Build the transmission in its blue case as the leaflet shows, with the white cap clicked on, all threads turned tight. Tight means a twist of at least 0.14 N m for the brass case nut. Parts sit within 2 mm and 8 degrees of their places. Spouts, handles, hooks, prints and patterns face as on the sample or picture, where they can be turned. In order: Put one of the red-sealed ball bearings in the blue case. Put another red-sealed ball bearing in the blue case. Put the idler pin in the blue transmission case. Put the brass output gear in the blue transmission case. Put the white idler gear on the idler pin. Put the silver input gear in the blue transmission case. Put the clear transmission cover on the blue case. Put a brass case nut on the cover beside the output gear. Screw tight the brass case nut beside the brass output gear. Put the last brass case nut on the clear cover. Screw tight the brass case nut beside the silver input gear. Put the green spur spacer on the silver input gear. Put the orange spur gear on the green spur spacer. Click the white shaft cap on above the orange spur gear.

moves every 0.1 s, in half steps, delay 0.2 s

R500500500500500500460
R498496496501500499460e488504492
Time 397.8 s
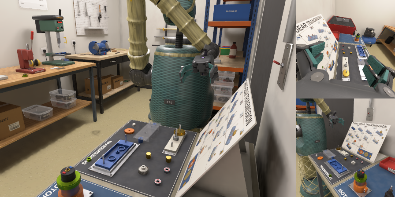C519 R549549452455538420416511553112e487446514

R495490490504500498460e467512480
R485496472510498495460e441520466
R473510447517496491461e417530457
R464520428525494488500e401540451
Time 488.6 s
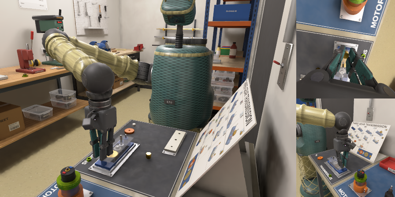C519 R467593390499600500420499560014e400515488

R501504499499604499500
R501504499499594499500
R501502499499576499500
R501502499499554499500
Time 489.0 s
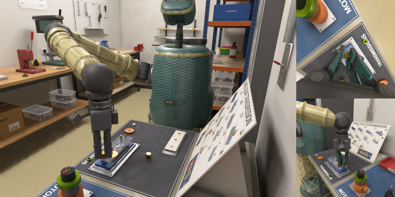C519 R467593390499600501486499599014e403508488

R501502499497530500500
R501502499497514500510
hold
hold
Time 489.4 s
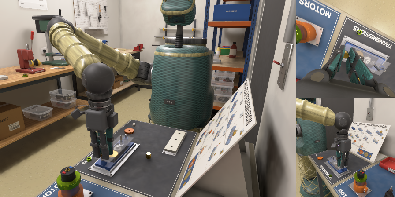C519 R467593390499600501529500596014e406504489

hold
R501500501500482500500
R500500500500450500500e486524498
R501500499501422501500
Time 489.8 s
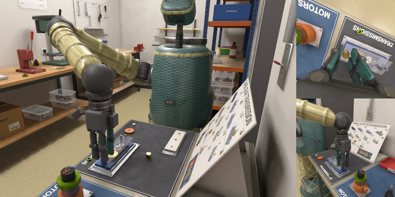C519 R467593390500600500531500595024e406504489

R499500499501406501500
R500500500500400500500
R500498500500398500500
R500500500501398501500e483536495
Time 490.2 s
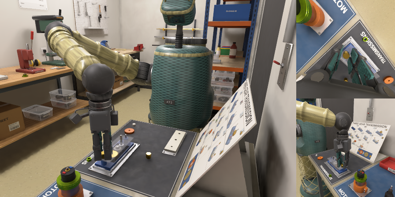C519 R467593390499600500478499598024e403509488

R503500500500396503500
R503500500500398500500
R501498501500398500500
R500500500501398501500
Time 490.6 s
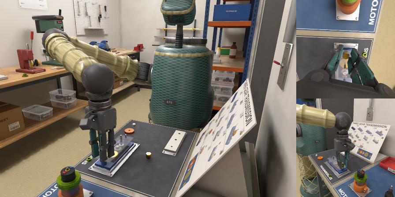C519 R467593390499600500416499553024e400516488

R501500499501396501500e490528496
R501500499500398500500
R501500501500398503500
R501500501500396503500e493524496
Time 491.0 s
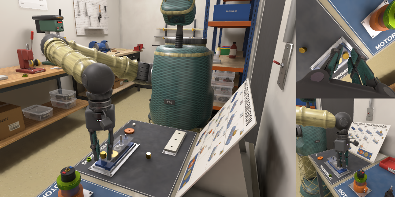C519 R468593390500600500402500478024e397522487

R503500500501396501500
R500500500501396501500
R500500500500396500500
R501498501501398501500e491528497
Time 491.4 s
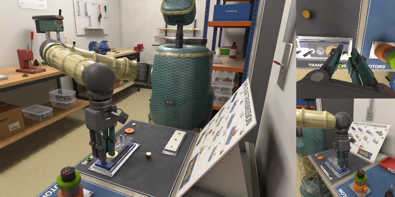C519 R468593390499600500446500416024e396527486

R501500501501398501500
R500500500501398501500
R501500501501396501500
R501500501501398501500
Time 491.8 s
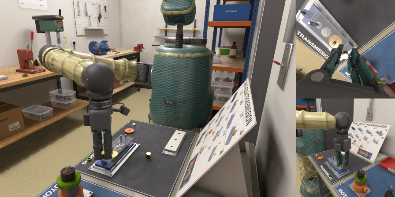C519 R468593390500600500522500402024e394533485

R500500500500398500500
R500498500500398500500e496524496
R500500500501396501500
R500500500500404503500
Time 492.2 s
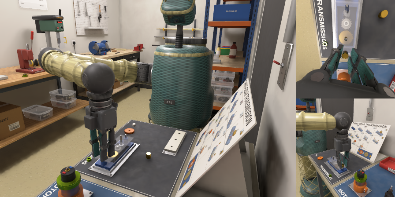C519 R468593390500600500584500446024e393536485

R500500500499420501500
R499498501500440500500
R500500500501466501500
R501500499501484501500
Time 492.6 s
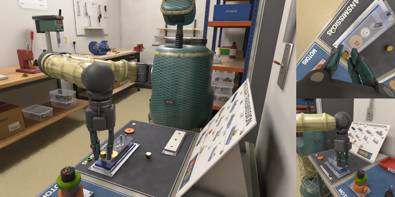C519 R468593390500600500599500515024e393539485

hold
hold
hold
R501500501500500500483
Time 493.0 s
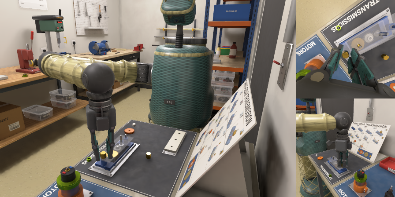C519 R468593390499600500595500532024e393540484

hold
hold
hold
R500500500500514500500
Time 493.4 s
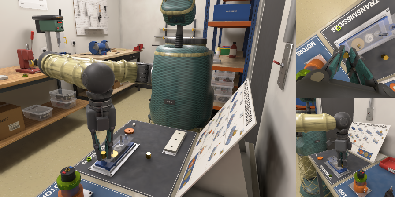C519 R468593390499600500595500532014e393540484

R500502500499544499500e499502501
R501504499499572499500
R501504499500592500500
R503504500500600500500
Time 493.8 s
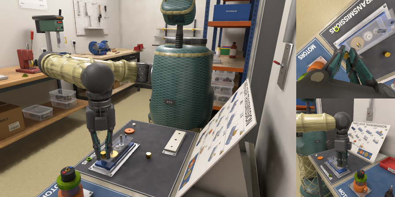C519 R467593390500600500599500517014e393540485

R503504500499602499500e503490500
R503504500499604499500
R503504500499604499500
R503504500499604499500
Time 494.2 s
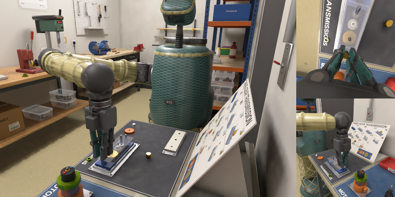C519 R467593390499600500585501447014e393536485

R503504497499604499500
R503504497499604499500e504486501
R503504497499602499500
R503504497497604497500
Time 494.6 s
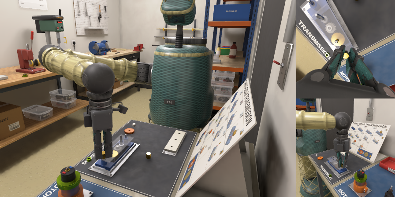C519 R467593390499600500522501402014e394532485

R503504497497604497500
R503504497499602499500
R503504497499602499500e506482503
R503504497499604499500
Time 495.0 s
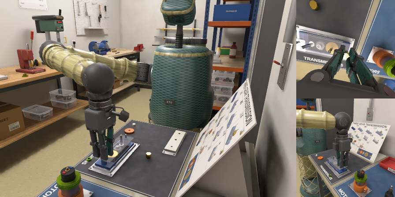C519 R467593390500600500446500416014e396528486

R503504497499604499500
R503504497499606499500
R503504497497606500500e507478504
R501502499499604499500
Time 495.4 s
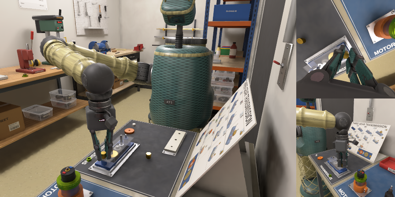C519 R467593390500600501403500477014e397523487

R501502499499604499500
R501502499499606499500
R501502499499606499500
R501502499500606500500e516472501
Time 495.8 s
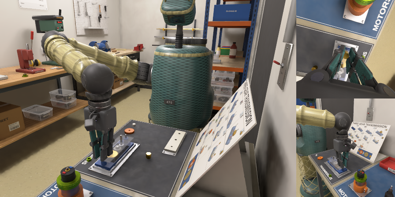C519 R467593390500600500415500553014e399517488

R501502499499608499500
R503502500499606499500
R504502501499588499500
R501502499500566500500
